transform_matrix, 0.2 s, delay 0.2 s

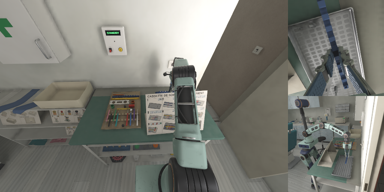R 692 -153 91, 2 0 -100, 100 0 2, 14. Base. Camera 3 132 683, 72 -3 -69, -4 -100 0
matrix: -0.005 1.000 0.018 0.692 1.000 0.005 0.000 -0.153 0.000 0.018 -1.000 0.091; gripper: 0.014
base: 0.000 0.000 0.000

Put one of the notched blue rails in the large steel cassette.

matrix: -0.004 1.000 -0.009 0.684 1.000 0.004 -0.006 -0.214 -0.005 -0.009 -1.000 0.064; gripper: 0.008
